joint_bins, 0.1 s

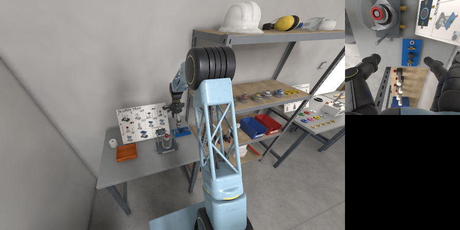R joints 5 30 0 98 0 52 -5, 739 -57 1021, 1 0 -100, 100 0 1, 104, tips 0 -64 176, 30 122 160, 0 63 178, -30 122 160. Torso joints 492. Camera 23 179 1656, 76 -22 -61, -28 -96 0

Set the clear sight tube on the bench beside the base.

123 124 129 136 128 124 134 194 128 128 128 128 128 128 128 128 128 128 128 128 128
